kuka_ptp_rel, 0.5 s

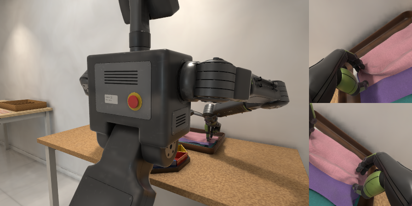R joints 82 27 -108 92 -151 54 -89, 588 -67 43, 18 8 -98, 98 6 18, 30, tips 15 24 124, 24 69 125, 6 69 125, -10 40 65, -22 39 60. L joints 42 27 -51 93 16 -65 51, 595 121 40, 19 -8 -98, -98 1 -19, 30, tips 15 -24 124, 24 -69 125, 6 -69 125, -10 -40 66, -22 -39 59. Torso joints 415. Base. Camera -436 -342 386, 84 53 -14, 53 -85 1

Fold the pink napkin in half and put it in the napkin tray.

R: PTP_REL {A1 0.86, A2 0.59, A3 0.19, A4 1.09, A5 0.82, A6 0.54, A7 -0.42}
L: PTP_REL {A1 0.59, A2 -0.10, A3 0.15, A4 -0.17, A5 0.99, A6 -0.71, A7 -0.50}
